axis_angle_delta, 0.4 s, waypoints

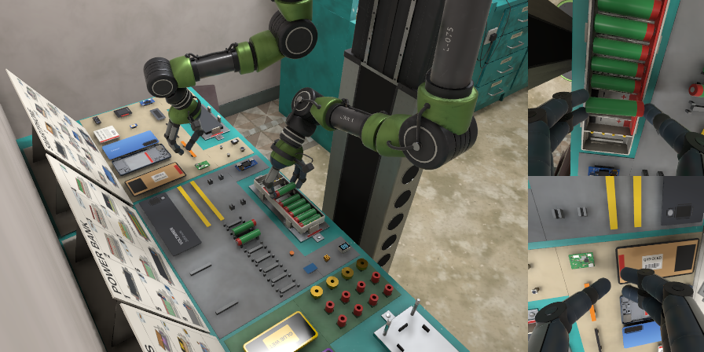R 322 -314 892, 14 -1 -99, 99 1 14, 11, tips 0 -15 145, 12 14 146, -12 14 147. L 163 -47 864, 0 0 -100, 100 6 0, 60, tips 0 39 146, 12 -39 147, -12 -39 147. Base. Camera 695 623 1670, -42 -61 -67, -83 56 2

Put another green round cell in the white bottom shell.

right position: 0.0 0.0 0.0; gripper: 1.1; thumb: 0.0 0.0 0.0; index: 0.0 0.0 0.0; middle: 0.0 -0.1 0.0
left position: -0.3 -0.2 -1.0; rotation: -0.02 0.01 -1.00 3.1; gripper: 4.6; thumb: 0.0 -0.4 -0.1; index: 0.0 0.5 0.0; middle: 0.0 0.4 0.0
base: 0.0 0.0 0.0
